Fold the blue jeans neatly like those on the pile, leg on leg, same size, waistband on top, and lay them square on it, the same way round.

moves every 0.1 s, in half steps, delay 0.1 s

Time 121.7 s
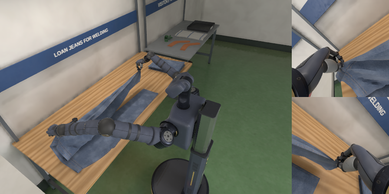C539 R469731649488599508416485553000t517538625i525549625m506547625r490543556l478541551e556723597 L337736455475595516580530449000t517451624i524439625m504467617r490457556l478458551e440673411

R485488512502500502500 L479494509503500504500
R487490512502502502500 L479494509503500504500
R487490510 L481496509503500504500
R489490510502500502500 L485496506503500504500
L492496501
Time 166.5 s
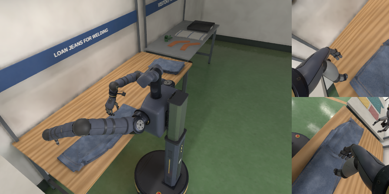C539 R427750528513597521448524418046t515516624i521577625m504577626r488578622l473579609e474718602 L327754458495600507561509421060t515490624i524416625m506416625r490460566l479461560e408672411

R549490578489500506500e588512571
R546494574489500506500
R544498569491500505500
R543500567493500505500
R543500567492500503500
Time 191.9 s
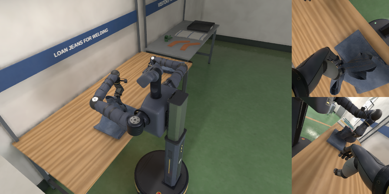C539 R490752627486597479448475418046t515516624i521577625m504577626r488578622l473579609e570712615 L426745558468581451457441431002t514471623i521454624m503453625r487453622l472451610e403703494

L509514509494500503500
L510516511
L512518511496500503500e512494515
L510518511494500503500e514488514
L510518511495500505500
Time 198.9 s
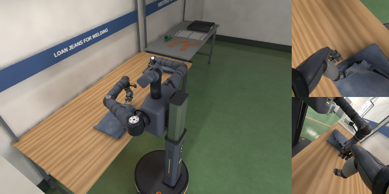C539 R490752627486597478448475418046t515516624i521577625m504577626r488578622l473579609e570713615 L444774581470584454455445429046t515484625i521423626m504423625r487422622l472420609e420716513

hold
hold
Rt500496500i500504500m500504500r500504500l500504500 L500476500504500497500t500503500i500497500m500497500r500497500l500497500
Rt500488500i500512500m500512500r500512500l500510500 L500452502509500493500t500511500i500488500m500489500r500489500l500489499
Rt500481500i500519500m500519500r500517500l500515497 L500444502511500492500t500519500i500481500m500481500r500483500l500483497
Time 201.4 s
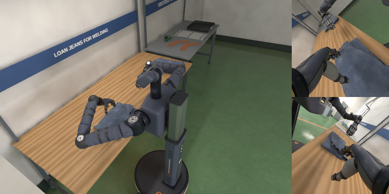C539 R475756610483594472449467420085t515497624i521597626m504597626r487597622l473595607e566717618 L412750524507599511447513416085t515503625i521403625m504403625r487403621l472403606e393725421

R468508456495500505500e485502506 L465512436515500490500
R468508458495500505500e485508506 L467514438515500490500
R470510458494500503500e486518504 L467518438513500490500
R470508460496500503500e486518504 L468518442513500492500
R473510461496500503500e486516504 L470520445511500492500
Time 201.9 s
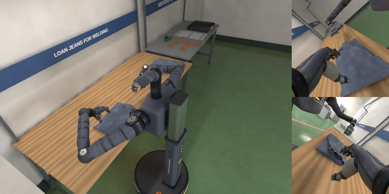C539 R466758598480592468451462422085t515497624i521597626m504597626r487597622l473595607e561720619 L403754508515596524449529419085t515503625i521403625m504403625r487403621l472403606e403726402

R475508463496500503500e486514504 L473520447511500492500
R477508467496500503500e486512504 L475520449511500492500
R480508468496500503500e486508504 L476520453511500492500
R482506472496500503500 L478520459509502493500
R488502483 L487514476
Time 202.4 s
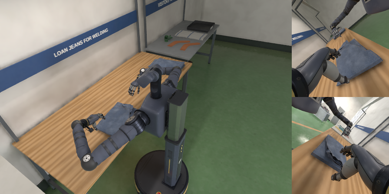C539 R460760589478591465451458423085t515497624i521597626m504597626r487597622l473595607e557723620 L396759494522591535451541423085t515503625i521403625m504403625r487403621l472403606e410724393

hold
hold
hold
hold
hold
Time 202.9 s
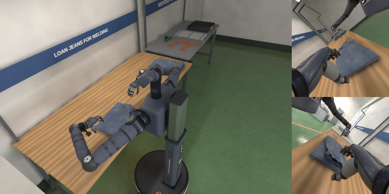C539 R459760587478591464452458423085t515497624i521597626m504597626r487597622l473595607e557723620 L395760493523591535451542424085t515503625i521403625m504403625r487403621l472403606e411724392

R500496502504508497500t500508500i500492500m500492500r500492500l500495502 L500494498498498502500t500493500i500509500m500508500r500509500l500507503
R503492504505514493500t500512500i500489500m500489500r500489500 L500488498496496503500t500489500i500511500m500511500r500511500l500509503
R502490502507516491500t500502500i500501500m500501500r500495500l500498501 L500482498494494503500i500505500m500505500r500506500l500504502
R502490502507516491500t500510500i500496500m500498499r500495500l500497501 L500480498492494503500t500497500i500504500m500505500r500504500l500503501
R501492504507516491500t500502500i500497500m500496500 L497480496491494505500t500502500i500501500m500501500
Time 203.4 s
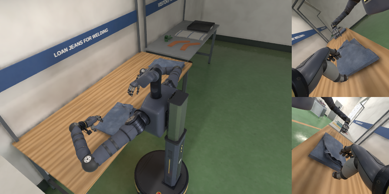C539 R459759588479593471441464428072t515505625i521591626m504592626r487589622l473591609e559721620 L395757492519593533453538420066t515493625i521412625m504412625r487412621l472410609e411723392

R501490504507516491500t500503500i500497500m500495500r500497500 L497480496491494505500t500494500i500506500m500503500
R502490502507518489500t500501500m500499500l500499500 L497478496493494505500t500499500i500501500
R502490502507520489500t500515499i500493500m500497500 L500476498492492503500t500494500i500504500m500503500
R500490502507520489500t500500499i500498500m500498500 L500476498490492503500t500501500i500499500m499500500
R498490502509518489500t500504500i500498500m500497500 L497478496491494505500
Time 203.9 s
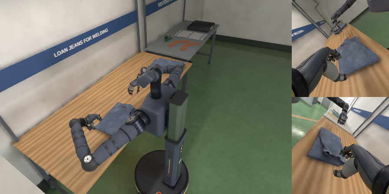C539 R460757589485597480426475437053t515516624i521583626m504585626r488586622l473588609e562718619 L394751491514596526457529414058t515490625i521417625m504416625r487414621l472412610e411720391

R498490502509520489500t500492500i500502500m500500499 L497478496491494505500i500498500m500499500
R500490502509520489500 L497478496491494505500
R500490502509520489500m500501500 L498480498493494505500
R500490502509522489500 L500482498492494503500
R498492502511522488500 L500484498494496503500
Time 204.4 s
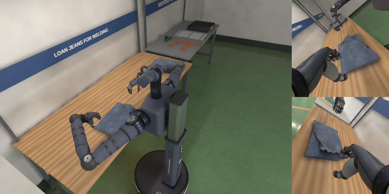C539 R460754590493599490413489451062t515509624i521585626m504585625r488586622l473588609e561717620 L393746490508598518461520410062t515492625i521415625m504415625r487414621l472412610e411718391

R498492500510522487500 L498486498494496503500
R498492500508522487500 L500490500
R498492500508524487500 L500496500
R498494500510524487500
R498494498510524487500
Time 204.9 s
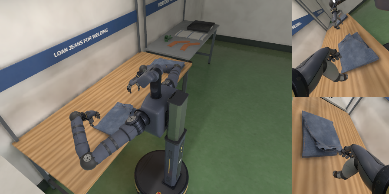C539 R460752591504600499404503471062t515509624i521585626m504585625r488586622l473588609e556717621 L393744490507598516463517409062t515492625i521415625m504415625r487414621l472412610e410718392

R496496499506524487500
R496496501500526488500
R498496500498528486500
R498496500498528486500
R496496501496528488500
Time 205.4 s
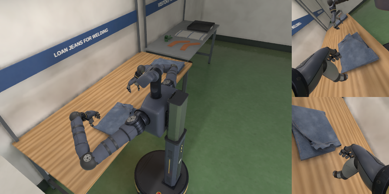C539 R460751591516599498401516495062t515509624i521585626m504585625r488586622l473588609e548718623 L393744490507598516463517409062t515492625i521415625m504415625r487414621l472412610e410718392

R494496501496528488500
R496496501496530486500
R496498499496530486500
R496498497498528488500e468494504
R494496499498528488500 Le500498500
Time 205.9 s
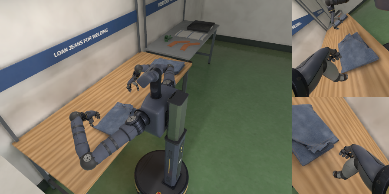C539 R459750591525596489406527521062t515509624i521585626m504585625r488586622l473588609e540718625 L393744490507598516463517409062t515492625i521415625m504415625r487414621l472412610e410718392

R494496499496530486500
R496498499496530486500
R496500497498530486500
R496498499498530488500
R496500497496528488500
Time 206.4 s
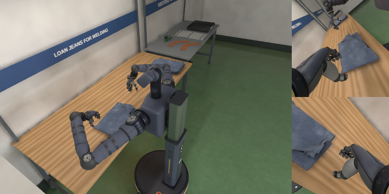C539 R457749590532592478420539545062t515509624i521585626m504585625r488586622l473588609e531717625 L393744490507598516463518409062t515492625i521415625m504415625r487414621l472412610e410718392

R496500497496528486500
R496500499496530486500
R496500499497530490500
R496500497495530493500
R496502497493530495500
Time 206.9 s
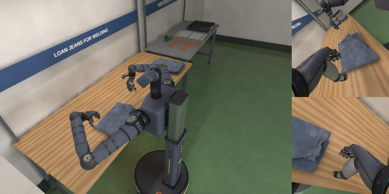C539 R456749588533588465439548563062t515509624i521585626m504585625r488586622l473588609e525717625 L393744490507598516463518409062t515492625i521415625m504415625r487414621l472412610e410718392

R496502497492530497500
R497504494492530497500
R495504495494530497500
R495504493494530497500e498490500
R495504493494530497500e502482502
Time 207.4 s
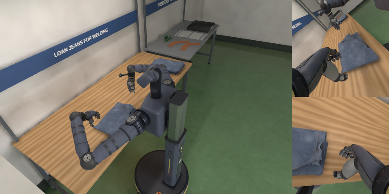C539 R455750586524584451461555574062t515509624i521585626m504585625r488586622l473588609e524717625 L393744490507598516463518409062t515492625i521415625m504415625r487414621l472412610e410718392

R495504495494530499500e504490501
R495506493494530497500
R497506492494528497500
R497506492494528497500
R497506492494528497500
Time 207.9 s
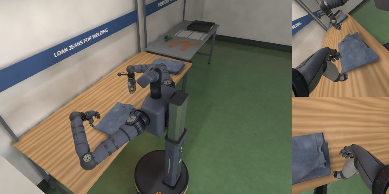C539 R453752584510580441483560578062t515509624i521585626m504585625r488586622l473588609e524716625 L393744490507598516463518409062t515492625i521415625m504415625r487414621l472412610e410718392

R495506493494526497500
R495506493494526499500
R497506492496526499500
R499506492496526499500
R499506492498526498500
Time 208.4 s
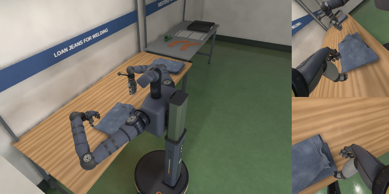C539 R451753582497577436504564577062t515509624i521585626m504585625r488586622l473588609e524718625 L393744490507598516463518409062t515492625i521415625m504415625r487414621l472412610e410718392

R499506492498526500500
R499508492500524500500
R499508494500524500500
R497506492500522500500
R497506492500522500500
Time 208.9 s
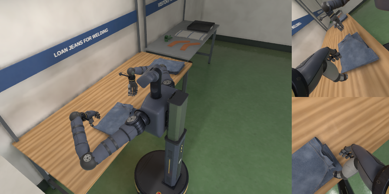C539 R450755580482577438521564574062t515509624i521585626m504585625r488586622l473588609e524718625 L393744490507598516463518409062t515492625i521415625m504415625r487414621l472412610e410718392

R499508492500522500500e500496500
R499508494500522500500
R499508494500520500500
R499508494500520500500
R497506494500520500500
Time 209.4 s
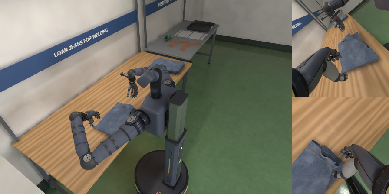C539 R449757578470577443536564568062t515509624i521585626m504585625r488586622l473588609e524719625 L393744490507598516463518409062t515492625i521415625m504415625r487414621l472412610e410718392

R497506494500518500500
R499504496
hold
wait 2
L496502503500498502500
L491506507500494502500
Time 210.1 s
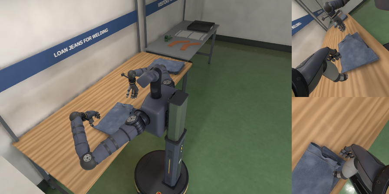C539 R449758578466577446541564565062t515509624i521585626m504585625r488586622l473588609e523719625 L393744490507598516463517409062t515492625i521415625m504415625r487414621l472412610e410718392

L485510512501490504500
L480512519503486506500
L475516524503484508500
L467518527506480511500
L462518529508478513500e495498507
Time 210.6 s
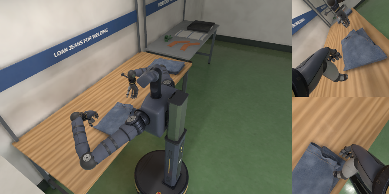C539 R449758578466577446541564565062t515509624i521585626m504585625r488586622l473588609e523719625 L387748494500598518473517405062t515492625i521415625m504415625r487414621l472412610e409719393

L458518534510476515500e493498509
L455516538512476517500e493500507
L455512542517476518500
L456506546521478519500
L460502548525480521500
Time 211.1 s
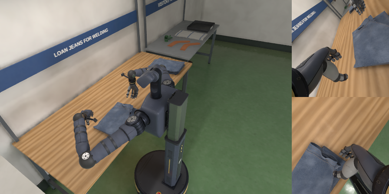C539 R449758578466577446541564565062t515509624i521585626m504585625r488586622l473588609e523719625 L375752505481594527491526404062t515492625i521415625m504415625r487414621l472412610e407720396

L468496551529484522500e492506513
L479488553532490526500e492506513
L475460542534500542500e498502502
L470424520535508566500e509496489
L474392501534512586500e515488480
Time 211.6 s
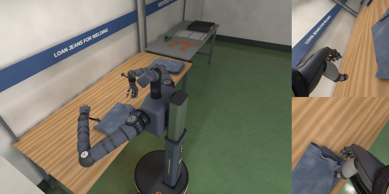C539 R449758578466577446541564565062t515509624i521585626m504585625r488586622l473588609e523719625 L365745518453573549486549414062t515492625i521415625m504415625r487414621l472412610e406721397

L495382493531516593500
L523384491529522595500
R500500500 L547392486525528598500
L570402479522532602500
L591420472518534605500
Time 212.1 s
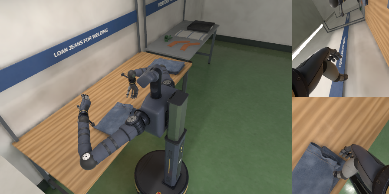C539 R449758578466577446541564565062t515509624i521585626m504585625r488586622l473588609e523719625 L369712517432502574431533436062t515492625i521415625m504415625r487414621l472412610e412716390

L601448474512536601500
L596476491504536590500
L584502507495534579500
L574520510490532576500
L565532503488532574500
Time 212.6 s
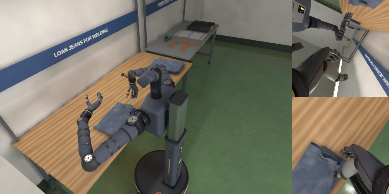C539 R449758578466577446541564565062t515509624i521585626m504585625r488586622l473588609e523719625 L396703514480458588413466464062t515492625i521415625m504415625r487414621l472412610e413715389

L560544498485534571500e484490514
L564558499478538563500e478488519
L562570498473542558500
L552578493469542555500
L532580486467538553500
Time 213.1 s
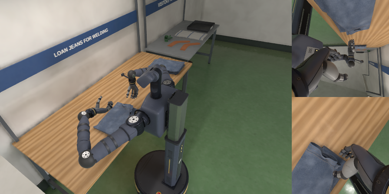C539 R449758578466577446541564565062t515509624i521585626m504585625r488586622l473588609e523719625 L415719514534478591444417501062t515492625i521415625m504415625r487414621l472412610e408713395

L516578482465532553500
L499570478464526551500
L487562478466522549500
L475554477468520547500
L467546478470516544500
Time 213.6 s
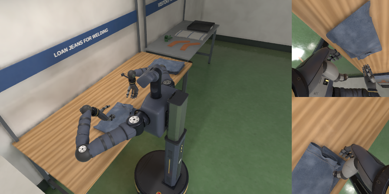C539 R449758578466577446541564565062t515509624i521585626m504585625r488586622l473588609e523719625 L417740507557528578492408538062t515492625i521415625m504415625r487414621l472412610e402710402

L463536479473512542500
L461526481475508538500
L461518483478506535500
L464512485482504531500
L468508488483502526500
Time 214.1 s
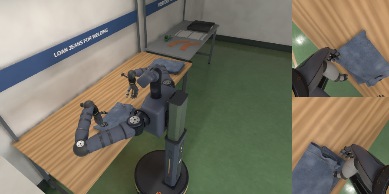C539 R449758578466577446541564565062t515509624i521585626m504585625r488586622l473588609e523719625 L406749501547563562528423557062t515492625i521415625m504415625r487414621l472412610e399708408

L470504490487500522500
L477502493491500519500
L483500494492500513500
L490500497495500509500
hold
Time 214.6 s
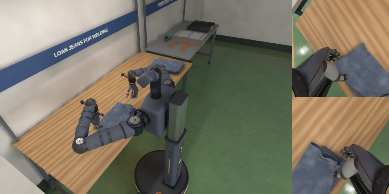C539 R449758578466577446541564565062t515509624i521585626m504585625r488586622l473588609e523719625 L399750499535576555540435564062t515492625i521415625m504415625r487414621l472412610e397706410

hold
hold
R500506498 L502508500
R500514498 L502518502
R499520496 L502524502
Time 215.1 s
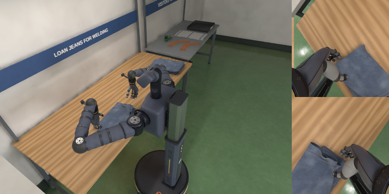C539 R449759577466577446541564565062t515509624i521585626m504585625r488586622l473588609e523720625 L399752499534576555541435565062t515492625i521415625m504415625r487414621l472412610e397707410

R497520496500502500500 L502528502e500504500
R497522496 L502530502e500504500
R497522496 L500528502e499508504
R499524496 L502530502e499506506
R499526496 L503534504e498510502
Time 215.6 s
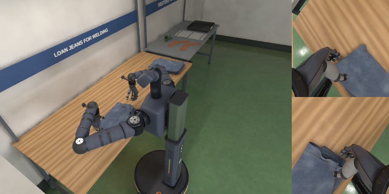C539 R448766576465577446541564565062t515509624i521585626m504585625r488586622l473588609e523722624 L400760500535576554541436565062t515492625i521415625m504415625r487414621l472412610e397709410

R498526498 L503534504
R498526498 L502534502498502500500
R497528496 L502536502
R499528496 L502536502500500500500
R500526498 L500534502
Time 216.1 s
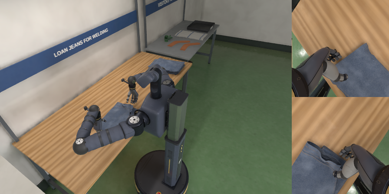C539 R448773576465577446541564565062t515509624i521585626m504585625r488586622l473588609e523726624 L400770500535577554541436565062t515492625i521415625m504415625r487414621l472412610e396712411

R500524498 L500534502
R497524496 L503532504
R498524498 L503530504
R500522498 L502528502
R500520498 L502528502
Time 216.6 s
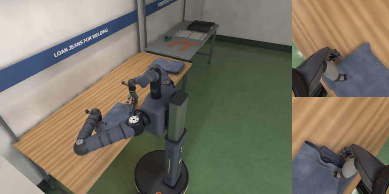C539 R447780575465577446541564565062t515509624i521585626m504585625r488586622l473588609e523729623 L400779501535577554541436565062t515492625i521415625m504415625r487414621l472412610e396716413

R500520498 L502524502
R500516500 L502522502
R500510500
L500504500
hold
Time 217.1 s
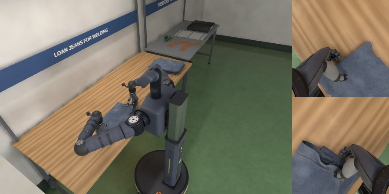C539 R447783575465577446541564565062t515509624i521585626m504585625r488586622l473588609e523730623 L401783502535577554541436564062t515492625i521415625m504415625r487414621l472412610e396717413

hold
Ri500500499
hold
R500500498t500506500i500496500m500495500r500495500l500495500 L502500500t500497500i500505500m500505500r500505500l500503500
R497502496i500495500e494492501 L503502504
R497504494i500495500m500495500r500495500l500496500e492496499 L505504505i500505500m500505500r500505500l500503499
R495504495t500504500i500495500m500495500r500495500l500496500 L505506507t500497500i500505500m500505500r500505500l500503499
R495504493t500504500i500495500m500495500r500495500l500496500 L505504507t500497500i500505500m500505500r500505500l500504500
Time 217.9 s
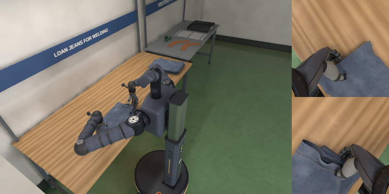C539 R447784574465577446541564565050t515515624i521579625m504579625r488579622l473582609e522730623 L402784503535577554541436565052t515489625i521421625m504421625r487421621l473417609e395718414

R495504493t500504500i500495500m500495500r500495500l500496500 L503504508t500496500i500505500m500505500r500505500l500506500
R497504494t500504500i500495500m500495500r500495500l500496500 L503504508t500496500i500505500m500505500r500505500l500506500
R497504494t500504500i500495500m500495500r500494500l500496500 L505504507t500496500i500505500m500505500r500505500l500505500
R495504493t500504500i500495500m500495500r500494500l500496500 L505504507t500495500i500505500m500505500r500505500l500505500
R495504493t500504500i500495500m500495500r500494500l500496500 L505504507t500495500i500505500m500505500r500505500l500505500
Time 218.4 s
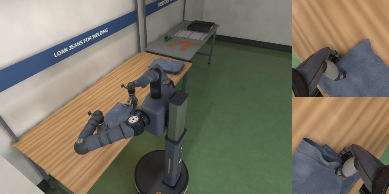C539 R446785572465577446541564565036t515520624i521571625m504571625r488571622l473575609e520731622 L403785505535577554541436565038t515483625i521429625m504429625r487429621l472425609e395719417

R495504493t500504500i500495500m500495500r500494500l500496500 L505504507t500494500i500505500m500505500r500505500l500505500
R495504493t500504500i500495500m500495500r500494500l500496500 L505504507t500494500i500505500m500505500r500505500l500505500
R497504492t500504500i500495500m500495500r500494500l500495500 L505502507t500494500i500505500m500505500r500505500l500505500
R497504492t500505500i500495500m500495500r500494500l500495500 L505502507t500494500i500505500m500505500r500505500l500505500
R495504493t500505500i500495500m500495500r500494500l500495500 L505502507t500493500i500506500m500506500r500505500l500505500
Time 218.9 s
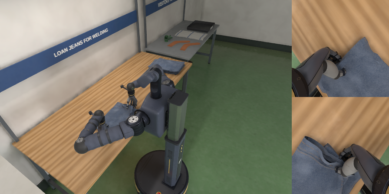C539 R445786571465577446541564565024t515525625i521564625m504564626r488562622l472568609e518732622 L404786506535577554541436565023t515474625i521436626m504436626r487436622l472433609e394719419

R495502493t500506500i500495500m500495500r500494499l500495500 L505502507t500493500i500506500m500506500r500505500l500505500e495492511
R497502492t500506500i500494500m500494500r500493499l500494500 Lt500493499i500507499m500506499r500505500l500505500e497494508
R499502496t500503499i500494499m500494499r500493499l500494500 Lt500492499i500507499m500507499r500505500l500505500
R500502500i500493499m500493499l500494500 L500502498t500492499i500507499m500507499r500505500l500505500
R502502502t500503499i500492499m500493499r500494500l500494500 L497504496t500497499i500506499m500506499r500505500l500505500
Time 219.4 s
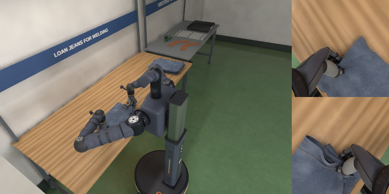C539 R444786570465577446541564565020t515524625i521559626m504559626r487554622l472559610e517732622 L404786507535577554541436565012t515470625i521442626m504443626r487443622l472441609e393718419

R502502502m500493499r500494500l500494500 Li500507499m500507499r500506500l500505500
Ri500492499m500492498r500494499l500494500 L500502498i500507499m500507499r500506500l501506500
Ri500492499m500492498l501494500 Li500507499m500507499r500506499l501506500
Ri500492498m500492498 Li500508498m500507498r500505499l500505500
Rt500514498m501496498 Lt500490498i499506498m500504498
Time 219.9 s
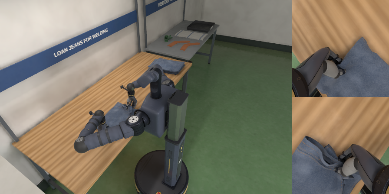C539 R444786570465577446541564565017t516521625i521554627m503553627r487549622l472550610e518732622 L404786506535577554541436564011t515474625i522447626m504449627r487451622l472449610e394718419

Rt501529493i499487495m501493496 Lt502475493i498512495m501507496
Rt503541485i498481491m502489494 Lt504462485i498518492m501510494
Rt503543482i497478489m501487493 Lt505458481i498521490m501512493
Rt503541482i497477489m501486493
R498502500 Li499521490m503512494
